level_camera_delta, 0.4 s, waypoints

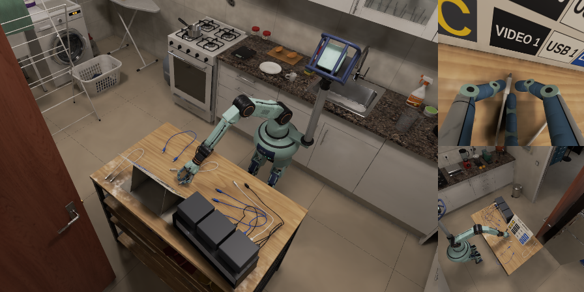R -134 1554 1180, -55 75 -36, -54 1 84, 18, tips 0 -19 145, 14 8 144, -13 8 143. Base. Camera 1574, 4 72 69, 100 -6 0

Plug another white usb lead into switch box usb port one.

R499502500500500500516t500495502i506503503m487506505 B500500500
